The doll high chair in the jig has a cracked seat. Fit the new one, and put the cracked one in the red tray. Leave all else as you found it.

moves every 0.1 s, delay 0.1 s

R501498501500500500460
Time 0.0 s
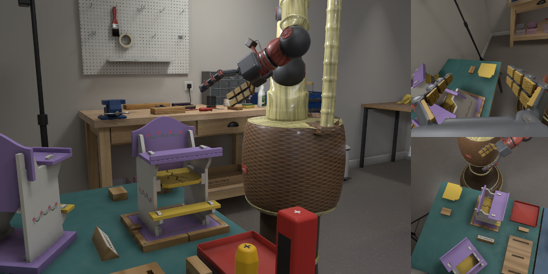C511 R506524521426553541562528573132e572415568

R500499501498501500460
R499499500495502501460
R498499498490503501500
R497499495484504500500
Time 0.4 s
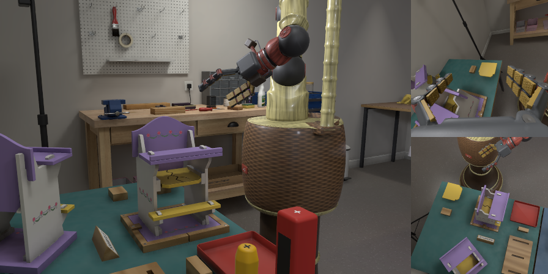C511 R506524520427555540563533570132e572415569

R495499494477506499460
R494500493471507498460
R494500492466508495460
R495500492462510493460
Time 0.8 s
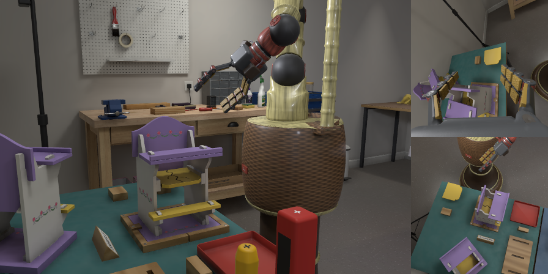C511 R503525517431569524570553547104e573413579

R495500492461512491460
R495500492462513490460
R495499491463516489500
R496499492464519488500
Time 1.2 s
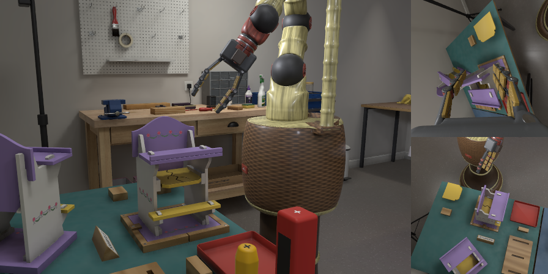C511 R500525513444582492582557499067e577412597

R495499493466521487500
R495499494469523486500
R495498494471525485500
R496498494472527484500
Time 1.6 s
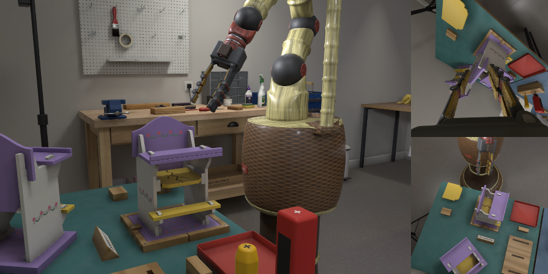C511 R498525509454583468582526449050e582413603

R496499495473528484500e502503500
R496499496475529484500
R496499496476530483500
R496497495477530483500
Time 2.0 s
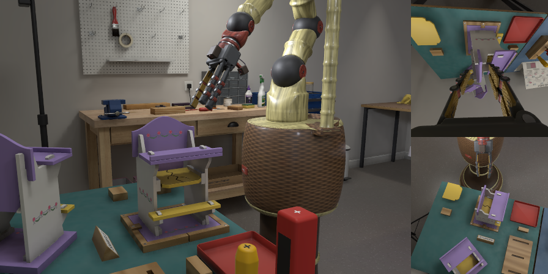C511 R495525506457578455552481417050e583414603

R496499496478529483500
R496499496478529482500
R496498496478530482500
R497498496478530482500
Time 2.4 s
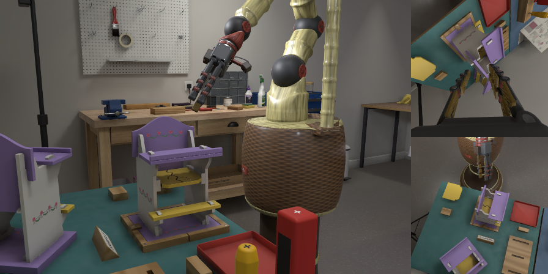C511 R493525504456574449502444417050e583414602

R498499496478530482500
R497498496478530482500
R497498496478530482500
R497498496478530482500
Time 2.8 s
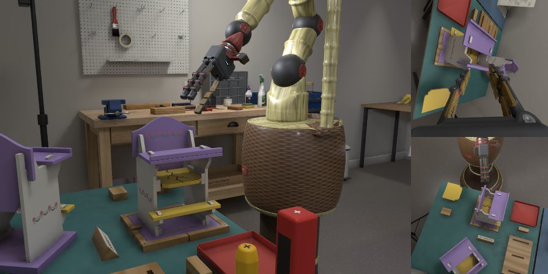C511 R491525502452570447451428450050e581413600

R498499497478530482500
R498498497478530482500
R497498496478530483500
R497498496478531484500
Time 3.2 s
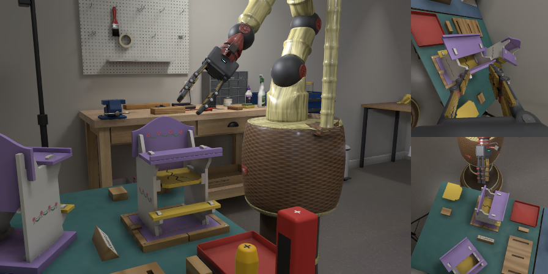C511 R490525500447566448420440504050e579413599

R498499496478531484500
R498499497478531484500e492498490
R498498497479530486500
R498498497481528488500
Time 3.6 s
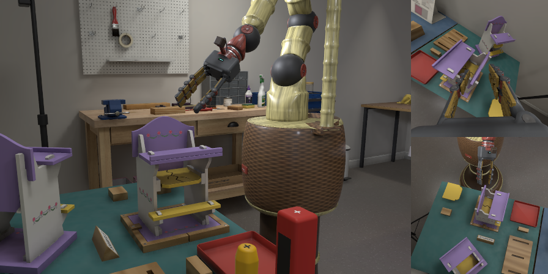C511 R488525497439564453424470558050e576413595

R499499498484525490500
R499497499488520492500
R500498499492514495500
R500498500494509497500
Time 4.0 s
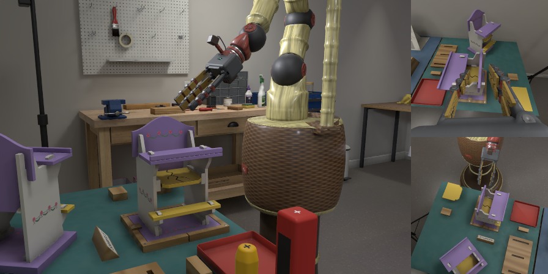C511 R487526496434564462447496585050e574412591

R501499501497505498500
hold
hold
hold
hold
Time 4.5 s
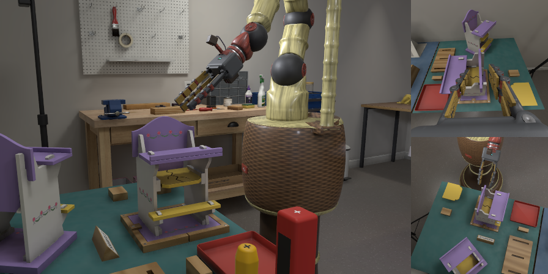C511 R487526496433565464453500588050e574412590

hold
hold
R501497502
hold
R501497502
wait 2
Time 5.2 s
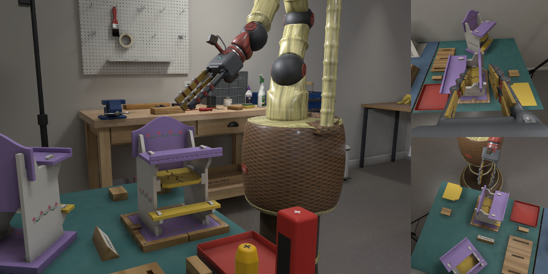C511 R487525496433565464453500588050e574412590

R493504498500500501476
R485511495
R480516492499500500500
R478517491
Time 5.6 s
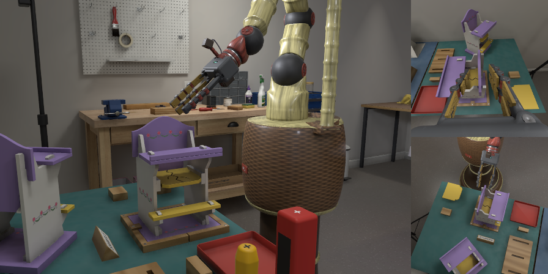C511 R483529494432564464453500588049e572414587

R481515492
R485512493
R488510495
R490509496
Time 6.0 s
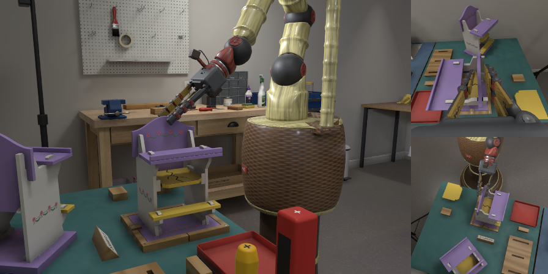C511 R475536490433564464453500588026e566420580

R494504498
hold
hold
R501498501500500500474
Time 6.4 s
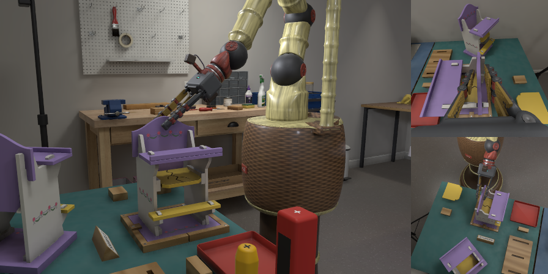C511 R472539489432564463453500588026e564423577

hold
hold
hold
hold
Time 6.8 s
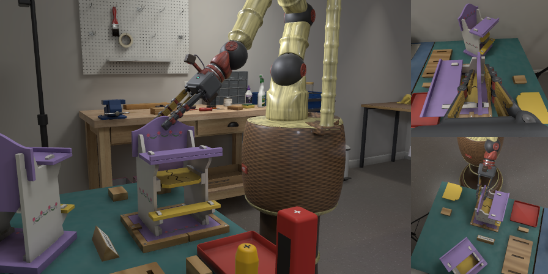C511 R472539489433564464453500588026e563422577

hold
hold
hold
hold
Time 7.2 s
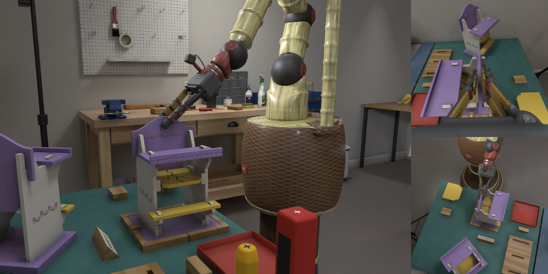C511 R472539489433564464453500588009e564422577

hold
hold
hold
R501488502
R501477502
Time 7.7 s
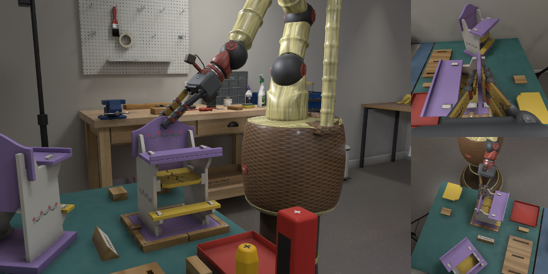C511 R472539489433564463453500588008e564423577

R501466502
R501459502
R500454502
R500455501
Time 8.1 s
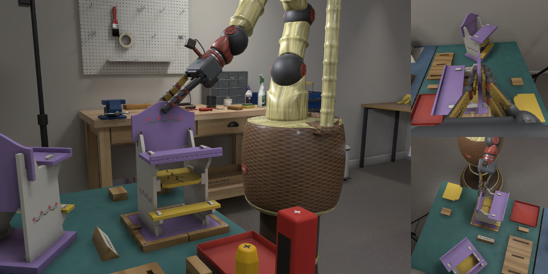C511 R472526489433564463453501588008e566414581

R500455500
R501456498500498501500
R504461490499493501500
R506469482499489501500
